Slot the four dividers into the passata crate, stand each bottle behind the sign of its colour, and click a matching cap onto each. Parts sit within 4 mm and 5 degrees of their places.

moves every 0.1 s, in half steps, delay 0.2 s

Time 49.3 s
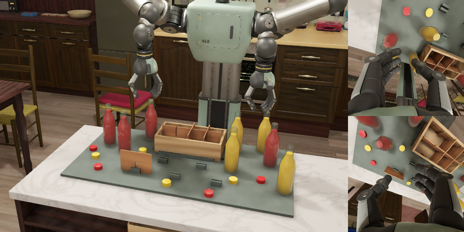C524 R474635602503600502593496537047t500460645i523525647m500525647r477525647e441538665 L582640589500600501400500499022t500521645i523481647m500481647r477481647e648543616

R488530479500476500500t500512500i500497500m500497500r500497500e503532475
R488530479500476500500t500512500i500497500m500497500r500497500e508528473
R488530479500476500500t500502500e512522475
R488530479498476499500t500504498i500496499m500496499r500496499e509526476
R488530479499476497500t500502500i500499500m500499500r500499500e505534476
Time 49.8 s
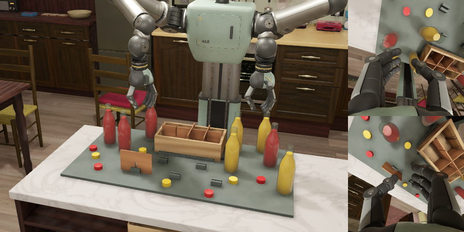C524 R470644595504600504582495557027t500475645i523520646m500520646r477520646e442544659 L582640589500600501400500499022t500521645i523481647m500481647r477481647e648543616

R487530481501476498500t500501500e510530474
R487532481500476500500t500504500i500499500m500499500r500499500e517524473
R488532479500476500500t500500501i500501500m500501500r500501500e517528473
R490530480501476498500e514534474
R490530480501476498500t500503499i500499500m500499500r500499500e520532472
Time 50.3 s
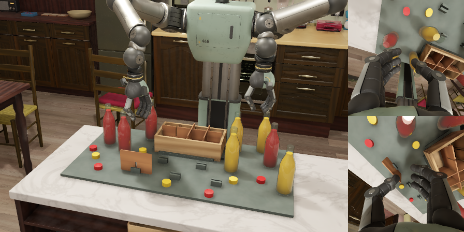C524 R467653589504600505566493575023t500478645i523518646m500518646r477518646e444552653 L582640589500600501400500499022t500521645i523481647m500481647r477481647e648543616

R488530479500476500500t500502500i500501500m500501500r500501500e518532475
R485530480500476500500t500503499i500499500m500499500r500499500e519538473
R487530481500476500500t500501500i500501500m500501500r500501500
R487532481500476500500
R488530479500476500500
